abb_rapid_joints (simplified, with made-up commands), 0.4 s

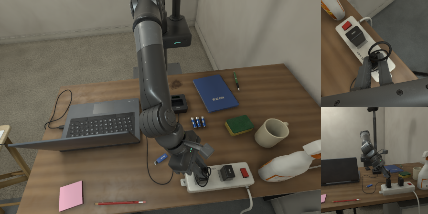R joints 7 68 10 41 29 54 -83, 924 70 120, 36 51 -78, 88 -46 10, 15. Camera 1048 -45 632, -59 2 -81, 10 99 -4
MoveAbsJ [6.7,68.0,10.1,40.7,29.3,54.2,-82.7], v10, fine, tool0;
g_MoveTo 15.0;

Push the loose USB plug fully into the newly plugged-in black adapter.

MoveAbsJ [8.2,72.4,12.3,34.0,31.4,60.4,-81.1], v80, fine, tool0;
g_MoveTo 0.4;
